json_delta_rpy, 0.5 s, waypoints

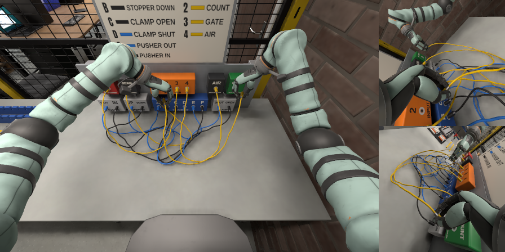R 574 -208 189, 1 -16 -99, 23 96 -15, 6, tips 13 29 104, 20 47 105, 5 48 105. L 542 95 182, 5 0 -100, -16 99 -1, 6, tips 13 -29 104, 20 -48 105, 6 -49 106. Base. Head 0 45. Camera 135 0 551, 62 0 -79, 0 -100 0

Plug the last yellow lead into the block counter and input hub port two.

{"right": {"position": {"x": 13.9, "y": 2.2, "z": -6.5}, "rotation": {"roll": -0.3, "pitch": -0.1, "yaw": 0.9}, "grip": 0.00, "thumb": {"thumb_x": 1.7, "thumb_y": 19.2, "thumb_z": -7.5}, "index": {"index_x": -1.5, "index_y": -8.7, "index_z": -3.4}, "middle": {"middle_x": -0.7, "middle_y": -9.5, "middle_z": -4.4}}, "left": {"position": {"x": 11.8, "y": -5.9, "z": -6.7}, "rotation": {"roll": -0.3, "pitch": -0.2, "yaw": -1.2}, "grip": 0.00, "thumb": {"thumb_x": 1.7, "thumb_y": -18.6, "thumb_z": -7.0}, "index": {"index_x": -1.9, "index_y": 7.2, "index_z": -2.8}, "middle": {"middle_x": -1.8, "middle_y": 9.5, "middle_z": -4.8}}, "base": {"forward": 0.2, "left": -0.2, "turn_left": 0.0}}
